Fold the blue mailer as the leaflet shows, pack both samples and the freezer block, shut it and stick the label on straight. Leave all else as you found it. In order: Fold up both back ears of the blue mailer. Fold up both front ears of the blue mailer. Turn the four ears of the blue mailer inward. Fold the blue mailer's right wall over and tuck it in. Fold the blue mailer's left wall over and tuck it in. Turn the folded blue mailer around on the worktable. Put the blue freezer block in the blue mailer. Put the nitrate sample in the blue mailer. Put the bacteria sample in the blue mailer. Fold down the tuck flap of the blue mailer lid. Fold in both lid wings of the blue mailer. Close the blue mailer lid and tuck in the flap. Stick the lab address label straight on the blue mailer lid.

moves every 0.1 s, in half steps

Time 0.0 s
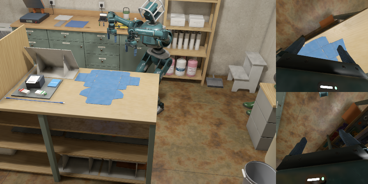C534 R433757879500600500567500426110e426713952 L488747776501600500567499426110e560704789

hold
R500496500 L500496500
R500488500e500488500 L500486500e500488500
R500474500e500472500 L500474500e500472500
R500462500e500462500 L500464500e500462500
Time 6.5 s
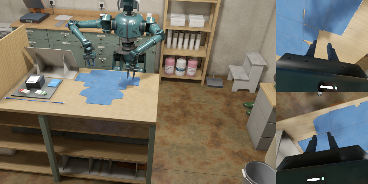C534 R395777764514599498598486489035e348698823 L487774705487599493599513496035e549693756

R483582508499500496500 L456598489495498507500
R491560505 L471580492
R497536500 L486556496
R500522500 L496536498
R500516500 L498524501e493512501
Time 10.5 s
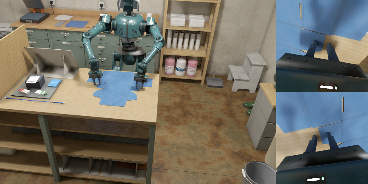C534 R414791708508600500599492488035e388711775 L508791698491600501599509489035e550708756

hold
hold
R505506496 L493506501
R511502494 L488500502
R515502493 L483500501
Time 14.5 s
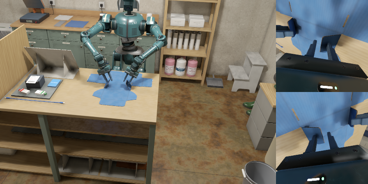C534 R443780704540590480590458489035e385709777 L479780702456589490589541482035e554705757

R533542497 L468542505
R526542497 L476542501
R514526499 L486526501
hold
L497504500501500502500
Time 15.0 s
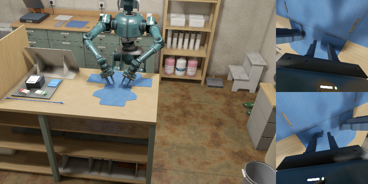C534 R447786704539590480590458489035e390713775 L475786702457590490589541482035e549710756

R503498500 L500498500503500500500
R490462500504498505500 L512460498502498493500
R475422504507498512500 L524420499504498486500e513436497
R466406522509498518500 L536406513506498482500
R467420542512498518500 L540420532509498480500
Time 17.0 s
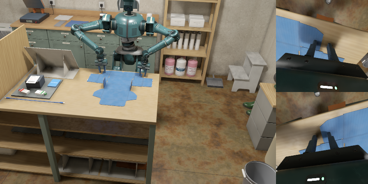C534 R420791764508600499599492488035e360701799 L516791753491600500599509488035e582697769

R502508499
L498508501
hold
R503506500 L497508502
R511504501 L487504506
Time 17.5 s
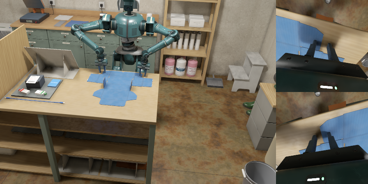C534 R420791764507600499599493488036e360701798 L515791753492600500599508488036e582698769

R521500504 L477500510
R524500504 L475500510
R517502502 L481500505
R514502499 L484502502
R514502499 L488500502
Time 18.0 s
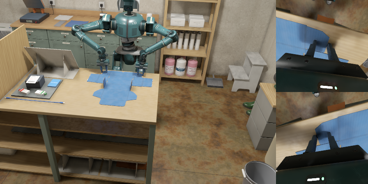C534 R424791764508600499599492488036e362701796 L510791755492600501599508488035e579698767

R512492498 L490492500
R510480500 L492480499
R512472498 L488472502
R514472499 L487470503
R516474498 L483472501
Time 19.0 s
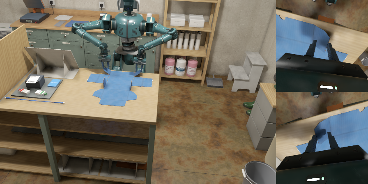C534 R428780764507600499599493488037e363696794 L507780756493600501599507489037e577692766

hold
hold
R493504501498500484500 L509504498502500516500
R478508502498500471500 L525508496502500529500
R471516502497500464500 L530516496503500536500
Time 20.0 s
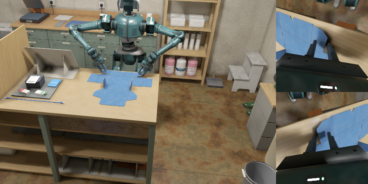C534 R424787764550587494586450490035e351705815 L511787755450586506586550490035e597705783

R528488496 L472486504e486488483
R523478497 L477478503
R527470499501500504500e508480478 L472470504499500496500
R532464498502500509500e512478473 L468464505498500491500
R536466497500500510500e515480468 L464466506500500490500
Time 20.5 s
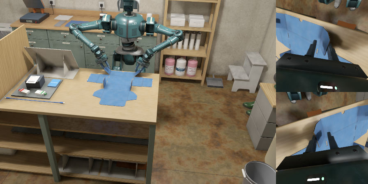C534 R432780763546589495588454489035e353702810 L503780756454589505588546490035e592700778

R540474496502500509500 L458472505501500492500
R545484495502500506500 L454482506501500494500
R551492493500500503500 L451492506499500496500
R552504495 L449504507
R550514496 L449514507
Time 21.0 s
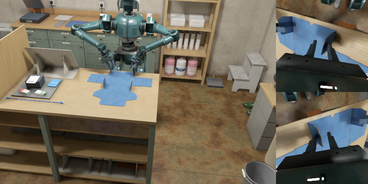C534 R445778761542591495590458489035e360700798 L490777758459591505590542490035e581697769

R545524495500500500500 L454524506
R540532496 L458532505
R533540497 L467540503
R526542497e527518473 L475542504e470522485
R514526499 L487528503e480510491
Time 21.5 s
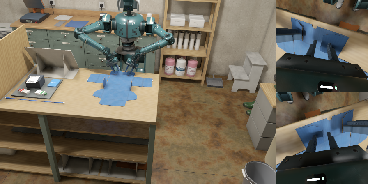C534 R454787760541591495590458489035e369705788 L481786759458591505590542490035e571703762

hold
hold
R500500500 L502496499
R491474502501500504500 L513456497499500493500
R481444502502500509500 L528412493499498486540
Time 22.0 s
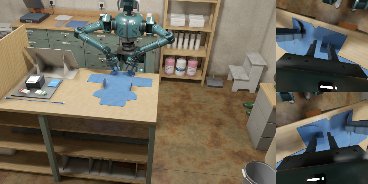C534 R453783760539592495591461489035e369703788 L483780758462592504592538490035e571700762

R477428503502500512500 L531404481499490483540
R480430501502500512481 L527422463502476483540e505442509
R494444482502500509500 L516454434507452487540e487458500
R510460461 L509482411510432487540
R526480443500498497500 L507496400508424488540
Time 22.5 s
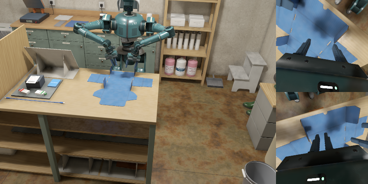C534 R452767755533594496594467489016e369693789 L488766742476597497592524531077e570687763

R536498436499500493500 L506498398508424488533
R540506435498500491500e539512466 L506496401510424490500e452494482
R539506436498500491500e541512468 L507496403508424491500e448494483
R544514442499500493500 L507496403507424489500e439500482
R550524453499500493500 L507498405508424488500e432508482
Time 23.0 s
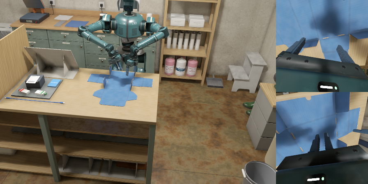C534 R463770738539592496591461489016e380697779 L490765714491599493548511587106e556687758

R553536471 L506502411508426488500e425516483
R553546486 L504514425507434489500e425526486
R553552493 L503554452503460495500e447544491
R550550496 L501588476e465560492
R533530497 L503566490
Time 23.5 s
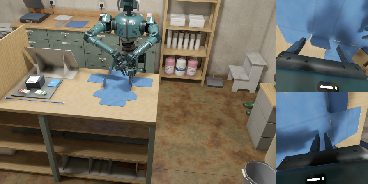C534 R477783734540592496591460489016e394705772 L491778700499600496511504599106e539697755

hold
L500500500
hold
R502504499
R505522496500502500500 L503508500
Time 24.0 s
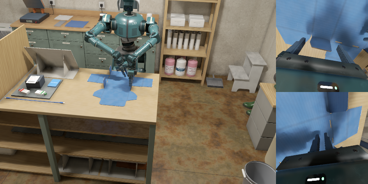C534 R478784734540591496591459489016e395706772 L491779700499600495512505599106e539698754

R508540494 L503514500
R505536493499502498500 L504516499
R503524495 L506516501499502498500
R503514498 L506516501
R503518498 L506516501
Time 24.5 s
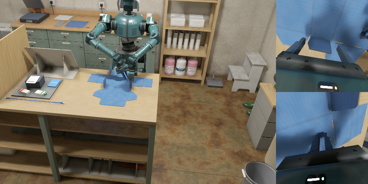C534 R479789733541591494590459488016e398710771 L492783700500600494513506599106e539701754

R502518499 L504510505
R502518499 L502504512
L503502513
L504500515
L502490516
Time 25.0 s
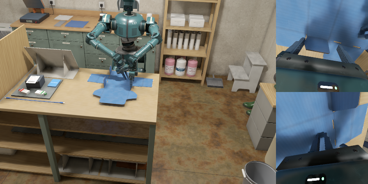C534 R479790733541591495590459488016e398711771 L493783703499600493513507599107e542700755

L502482519
L503480523
L503480526504502499500e511476501
L504482528509502498500e508474504
L504484530512500498500e510486503
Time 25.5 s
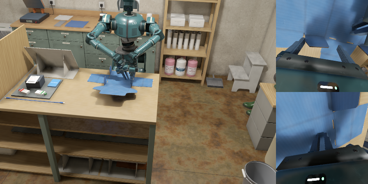C534 R479790733541591495590459488016e398711771 L493775707500600493513507599108e546693755

L503484533514500499500e510490503
L506486533516500498500
L506488533518502496500
L506490536518502496500
L505492539519500498500
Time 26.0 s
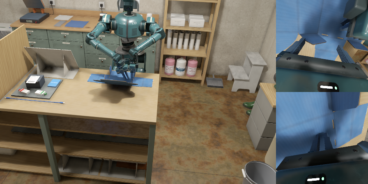C534 R479790733541591495590459488016e398711771 L494769715501600503513497599107e549690756

L505494539519500498500
L504498537519500498500
L504500537519500498500
L505504539516500498500
R500512500500500503519 L505508535512500498500
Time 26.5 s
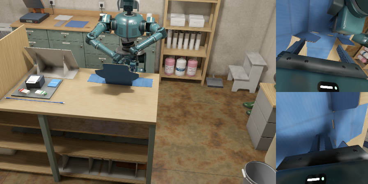C534 R479790733540591494591459488015e398711771 L495767724502599514513486598106e551688757

R486490501501500507500 L503508523509502498500
R464470506502500516500
R432472511504500530500
R410486515505500542500
R401496517505500545500
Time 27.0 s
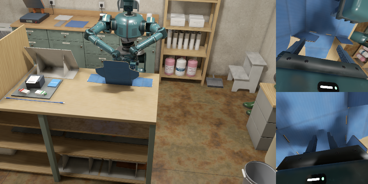C534 R463785736516599497598484487035e396701771 L495767725502599515513485598106e552688757

R401498520505500542500e491456505
R406500523500500528500
R414502527492500512500
R427506537482500504500
R442506546474500506500
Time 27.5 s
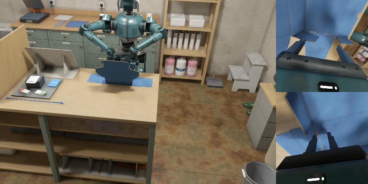C534 R440785744498599488599500487035e384693777 L495767725502599515513485598106e552688757

R471506556462500507500
R497504564451500509500
R506502569445500508500
R511500568441500506500
R510496545457500501500
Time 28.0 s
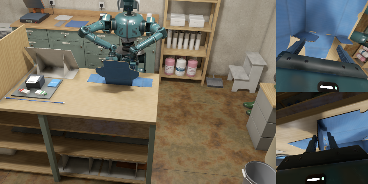C534 R439785763492583445599501487035e382698778 L495767725502599515513485598106e552688757

R508496517
hold
R500502497
hold
hold
R502502499500500500485
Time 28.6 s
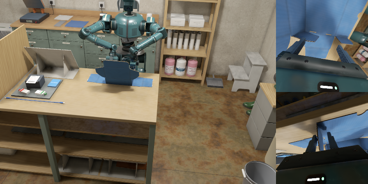C534 R440785763493581442599500487035e383701777 L495767725502599515513485598106e552688757

R502502499500500500465
hold
hold
hold
hold
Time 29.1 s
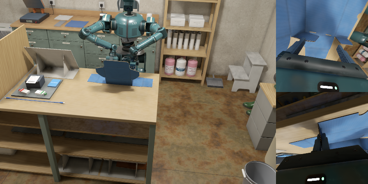C534 R440785763492581442599500487003e383701777 L495767725502599515513485598106e552688757

hold
R500500497503500500500
R499494493520500499500
R497488487539500497500
R498486484546502494500e464466526
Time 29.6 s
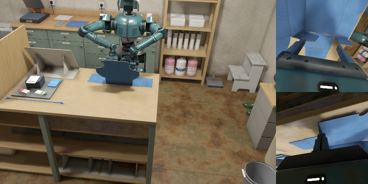C534 R440784762493589455599502488002e381694779 L495767725502599515513485598106e552688757

R499486483545502492500e466484525
R499488483545502492500e483480514
R499488480548502493500e498484504 L502510503
R499490480548502493500
R500490477546502494500
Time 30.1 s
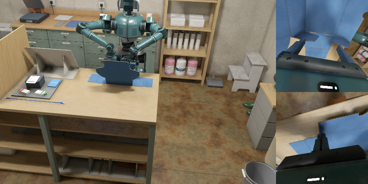C534 R439780758499600498599501488002e377691782 L495767725502599515513485598106e552688757

R500492477546502494500
R501494479548502493500
R501496479548502493500
R501498476546502494500
R501500476546502494500
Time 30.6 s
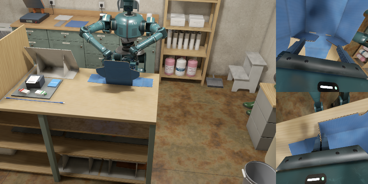C534 R438779753504591541599501488002e386699776 L495767725502599515513485598106e552688757

R503502478543502494500 L501510504503500500496
R504502482529502495500 L502516506496500501500
R502502486513502497500 L503522508487500500500e511490504
R503502490 L503526510483500501500
L503526510484500502500
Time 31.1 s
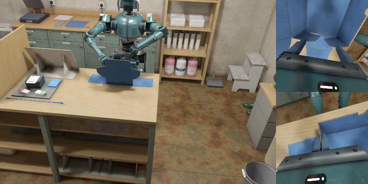C534 R438779749508579561599500487002e395706772 L495769726501600503513497599102e555685758

L503522508491500502500
R503502498500500500516
R503502498
hold
hold
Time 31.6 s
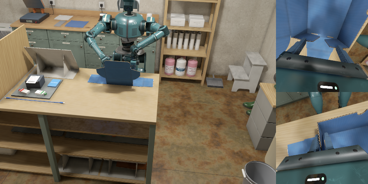C534 R438779749507579561599500488018e396707772 L495769727500600499513501599102e556685759

R500498497496502501500 L502520503502500499487
R498478491471502505500 L502522503
R496454485445500508497 L502524503502500499479
R486442483437500507500e430408540 L502524503
R471444482439500507500 L502524503502500499485
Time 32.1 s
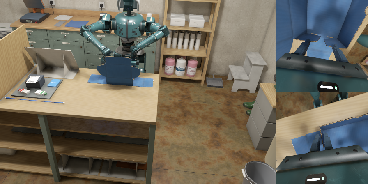C534 R437771746504595530599501487015e384693777 L495770727500600499513501599077e556685758

R438458483457500506500 L501526502
R405478483480500503500 L501526502502500499485
R389502483491500502500 L501528502
R388520484494500502500e447508549 L500528500
R393538488494500502500e457516542
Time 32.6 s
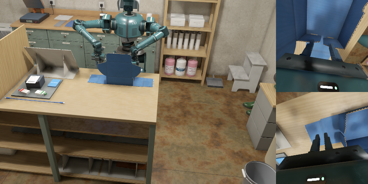C534 R412766743500600507599501487015e367687792 L495772727500600498513502599051e556686758

R400554487494500502500e463526537 L503526500
R404566489494500502500e471528531
R410570490491500502500
R431572491
R458572495497500502500
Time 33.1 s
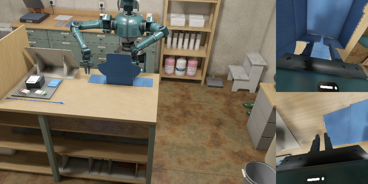C534 R387784741499600501599501487015e359695800 L495772727500600498513502599051e556686758

R483556495
R496534495
R502516496
hold
L503526500504500499500
hold
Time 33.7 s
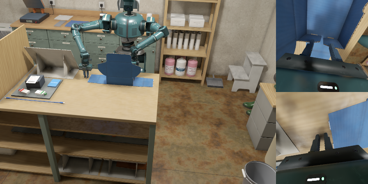C534 R385791740498600500599502487015e360699798 L495772727500600498513502599051e556686758

R500506497
R505504491500498500500
R511502481500496500500
R515502480500496500500
R514502489
R513502494
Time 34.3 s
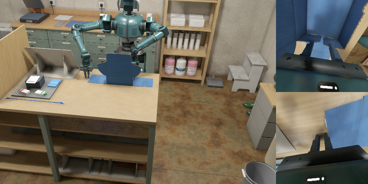C534 R387791738498600500599502489015e362699796 L495772727500600498513502599051e556686758

R513502497
R510492497
R510480497
R513472497
R516472495
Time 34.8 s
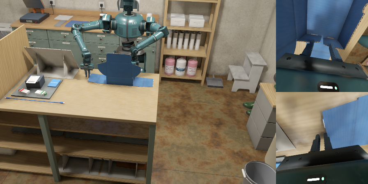C534 R389788738497600500599503489014e362698796 L495772727500600498513502599051e556686758

R519472495
R521472494
R523474494
R526476494e505482496
R531478494
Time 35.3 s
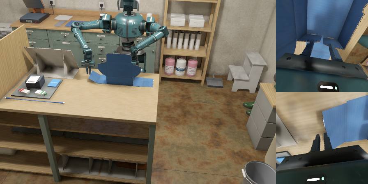C534 R392780738496600500599503489013e362694796 L495772727500600498513502599051e556686758

R531482494
R526490494
hold
hold
hold
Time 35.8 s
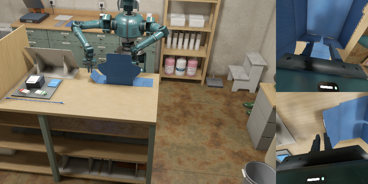C534 R395776737497600500599503489013e363692795 L495772727500600498513502599052e556686758

R506508495
R492512496
R476516499
R472524500
R473530498
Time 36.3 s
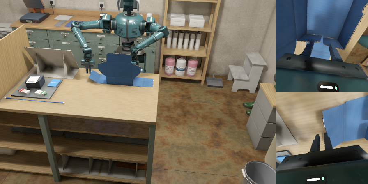C534 R391779738498600500599502489015e361694797 L495772727500600498513502599051e556686758

R479536499
R486540498
R493542498
R500540497
R510522497
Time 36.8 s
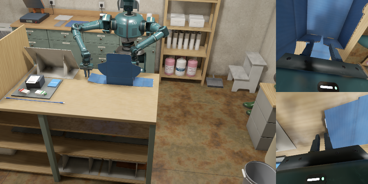C534 R388789738498600500599502489015e362699796 L495772727500600498513502599051e556686758

R516502495
R515488496
R513480497500500497500
R512478496
R512476496501500494500
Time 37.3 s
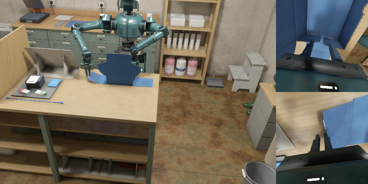C534 R390786738498600500599502489014e362697796 L495772727500600498513502599051e556686758

R519464495500500490500
R526450494499500486500e493480511
R536444494498500478500e490482516
R542446492498500471505e486490521
R545450492497500467500
